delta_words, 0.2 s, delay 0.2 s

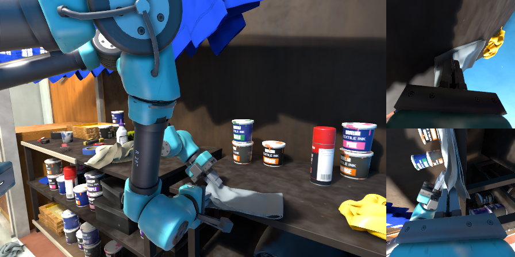R 27 278 540, 46 16 87, -8 99 -14, 3. L 73 276 624, 66 68 -32, 62 -74 -28, 3. Camera 999, 0 14 99, 100 2 0

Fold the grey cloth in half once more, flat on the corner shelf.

R right 1 near 1 tipaway 0 open 10 L right 1 up 2 tipaway 0 open 11
